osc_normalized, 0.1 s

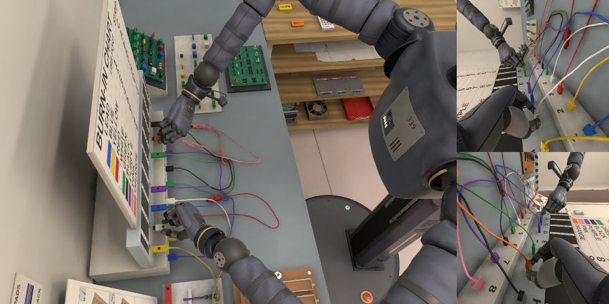R 673 -143 126, 77 12 -63, -8 99 9, 2, tips 13 36 124, 16 59 126, 6 45 63, -10 43 56, -22 42 51. L 644 127 126, 83 -2 -56, -4 100 -8, 2, tips 15 -34 124, 16 -58 125, 7 -45 63, -11 -43 56, -22 -42 51. Base. Camera 512 449 992, -3 -53 -85, -100 2 2

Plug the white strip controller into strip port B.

[0.000, 0.000, 0.000, 0.000, 0.000, 0.000, 1.00, 0.000, 0.000, 0.000, 0.000, 0.000, 0.000, 0.000, 0.000, 0.000, 0.000, 0.000, 0.000, 0.000, 0.000, 0.000, 0.000, 0.000, 0.000, 0.000, 0.000, 0.000, 1.00, 0.000, 0.000, 0.000, 0.000, 0.000, 0.000, 0.000, 0.000, 0.000, 0.000, 0.000, 0.000, 0.000, 0.000, 0.000, 0.000, 0.000, 0.000]
